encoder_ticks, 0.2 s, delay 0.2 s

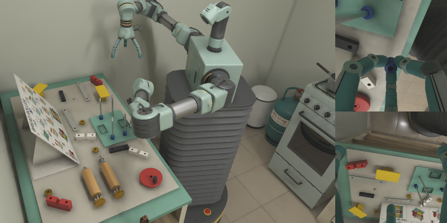R joints 107 60 -83 118 -120 132 103, 399 -299 1099, 0 0 -100, 0 100 0, 142, tips 0 -82 147, 71 41 147, -71 41 147. L joints 91 32 -103 132 -127 96 -43, 350 109 906, 0 0 -100, -41 -91 0, 13, tips 0 13 146, 12 -7 146, -14 -8 146. Torso joints 370. Base. Camera 480 1108 1847, -19 -75 -63, -98 17 9
3265,2728,1100,3389,678,3549,3216,142,0,-82,147,71,41,147,-71,41,147,3087,2410,877,3545,609,3141,1558,13,0,13,146,12,-7,146,-14,-8,146,370,0,0,2048

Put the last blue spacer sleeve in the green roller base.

3265,2728,1100,3389,678,3549,3216,142,0,-82,147,71,41,147,-71,41,147,3181,2404,946,3539,729,3190,1507,0,0,3,141,-2,0,138,1,0,137,370,0,0,2048
